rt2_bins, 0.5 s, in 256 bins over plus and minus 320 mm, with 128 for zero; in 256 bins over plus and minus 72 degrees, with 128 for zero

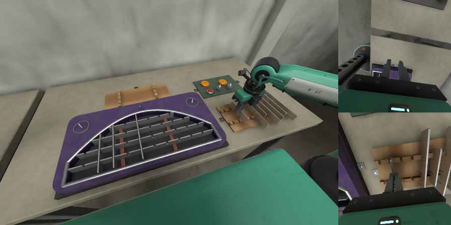R 399 -447 902, 0 0 -100, 4 -100 0, 3. L 414 481 1107, 0 0 -100, 100 0 0, 22. Base. Head -17 50. Camera 127 -23 1345, 61 -19 -77, -29 -96 0

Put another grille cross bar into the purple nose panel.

0 127 145 151 128 128 128 255 128 128 128 128 128 128 205 128 128 128 128 128
